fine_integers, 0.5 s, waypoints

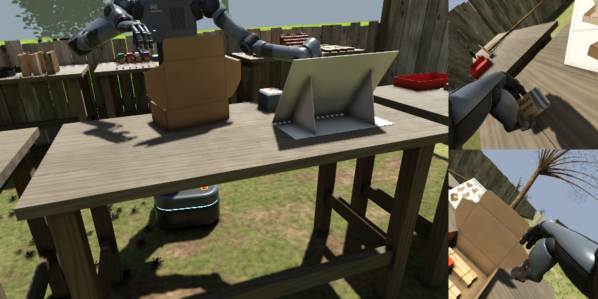R 594 -86 1151, 36 25 -90, 74 51 44, 54, tips 17 11 124, 27 82 125, 6 82 125, -16 82 121. L 489 743 915, 7 -1 -100, -15 -99 0, 46, tips 17 -14 124, 26 -76 125, 6 -76 125, -15 -75 121. Base. Camera 1875 62 1249, -91 10 -39, 13 99 -4
59416,-8588,115148,13311,25423,5974,5391,1654,1136,12359,2673,8170,12459,560,8183,12482,-1572,8184,12070,48940,74314,91464,31273,-2405,1118,4559,1669,-1368,12383,2618,-7595,12483,560,-7558,12490,-1511,-7521,12108,0,0,0

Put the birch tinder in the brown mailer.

59418,-8609,115151,13312,25420,5981,5361,1661,1114,12358,2651,8141,12453,560,8177,12486,-1553,8177,12072,48488,65009,98746,30969,-4516,1075,3076,1763,-2487,12277,2525,-6868,12385,560,-7194,12430,-1499,-7399,12121,-1,0,2
